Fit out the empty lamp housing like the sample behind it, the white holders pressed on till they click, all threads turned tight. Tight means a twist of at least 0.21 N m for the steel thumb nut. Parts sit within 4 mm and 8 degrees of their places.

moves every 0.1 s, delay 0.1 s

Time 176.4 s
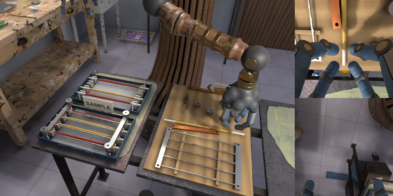C541 R396622612500600500563500423195t500390679i609500679m500609679r391500679e409564715 L585663407500600500450500586032t500526679i525500679m500474679r474500679e511571477

L501521501
L501520501
L501515500e504504501
L501510501e502501500
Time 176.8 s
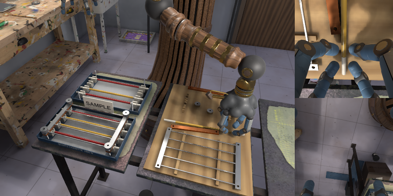C541 R396622612500600500563500423195t500390679i609500679m500609679r391500679e409564715 L585672407500600500450500586032t500526679i525500679m500474679r474500679e514575478

L501506501t500497500i498500500m500503500r503500500
L501503501t500491500i492500500m500509500r508500500
L500503501t500494498i493500497m500507497r507500497
L501502502t500484491i477500487m500523487r523500487
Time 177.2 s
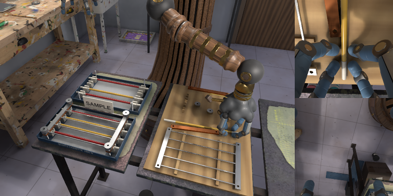C541 R396622612500600500563500423195t500390679i609500679m500609679r391500679e410564715 L585675407500600500449500586025t500523679i523500679m500477679r477500679e515575478

L502501504t500476484i465500475m500535475r535500475
L503500508t500478486i468500478m499532478r532500478
L503499511i470503478m497530478r529497479
L504498512i468503476m497531476r530497477
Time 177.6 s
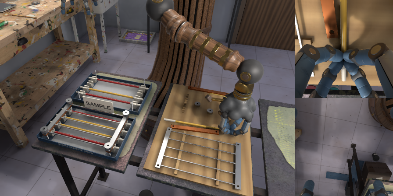C541 R396622612500600500563500423195t500390679i609500679m500609679r391500679e409564715 L585675409500600500449500586004t500512674i513498674m502488674r488502674e514576479

L504499512t500482488i468503475r530496476
L503500509m498531476
L502500506
hold
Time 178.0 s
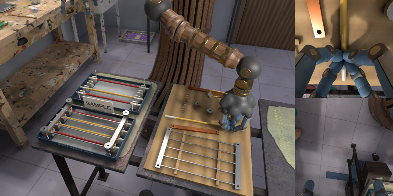C541 R396622612500600500563500423195t500390679i609500679m500609679r391500679e410564715 L586675414500600499449500586003t500511674i512498675m502488675r488502674e512577481

L501500501t500487491i475503482m498524482r524496483
Lt500495497i491501495m499509495r509499495
Lt500501500i501500500m500499500r499500500
Lt500501500m500499500
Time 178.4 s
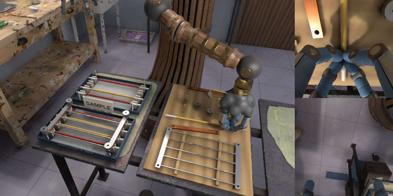C541 R396622612500600500563500423195t500390679i609500679m500609679r391500679e410564715 L586675414500600500450500586005t500512674i513498675m502488675r488502675e512577481

Lt500502500i502500500m500498500r498500500
L500501500t500502500i502500500m500498500r498500500
Lt500503500i503500500m500497500r496500500
Lt500503500m500497500r497500500
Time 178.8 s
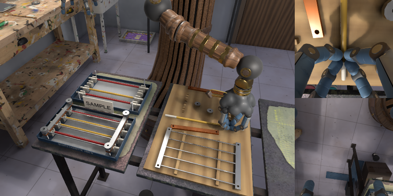C541 R396622612500600500563500423195t500390679i609500679m500609679r391500679e410564715 L586675414500600500449500586010t500515674i516498675m502485675r486502675e512578481

Lt500503500i502500500
hold
Li501500500m500499500r499500500
L501499501t500503502i504501502m499495502r495499502
L501498501t500505503i506501502m498494502r493499503
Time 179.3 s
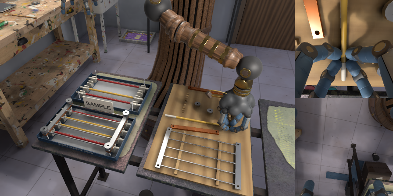C541 R396622612500600500563500423195t500390679i609500679m500609679r391500679e410564715 L586676414500600500450500586015t500518674i518498675m502483675r483502675e512578481

L501495501t500506504i506501503m498494503
L501491500m499496502r496499502
L501484500t500503501i503501501m500497501r497499501
L500478501m500498501e492489497
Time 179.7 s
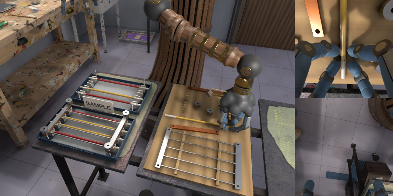C541 R396622612500600500563500423195t500390679i609500679m500609679r391500679e410564715 L586673414500600500449500586028t500524678i524499678m500476678r476501678e511576481

L496476502r498499501e489488498
L491477503e487489501
L484482505t500500501
L477488507
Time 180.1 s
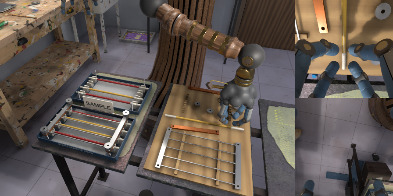C541 R396622612500600500563500423195t500390679i609500679m500609679r391500679e409564715 L584664415500600499450500586031t500525678i526500678m500474679r474500679e507572481

L467495509
L461498511
L464500511e475495520
L472500509
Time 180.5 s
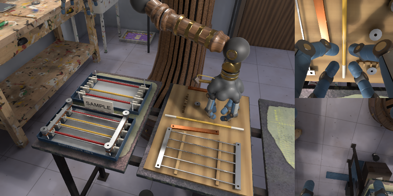C541 R396622612500600500563500423195t500390679i609500679m500609679r391500679e409564715 L571661418500600499450501586031t500525679i526500678m500474679r474500679e497571489

L482500506
L490499503
L496500501
hold
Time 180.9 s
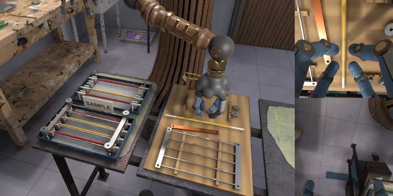C541 R396622612500600500563500423195t500390679i609500679m500609679r391500679e409564715 L561661421500600499449501586031t500525679i526500678m500474679r474500679e490570494

hold
hold
L500502500
L500505500
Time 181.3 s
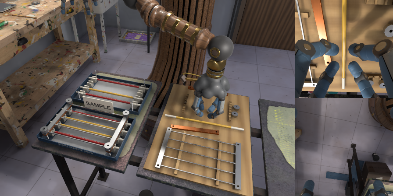C541 R396622612500600500563500423195t500390679i609500679m500609679r391500679e409564715 L561661421500600500449500586031t500525679i526500678m500474679r474500679e490570494

L501509500
L501513500
L501519500501500500500
L501522501
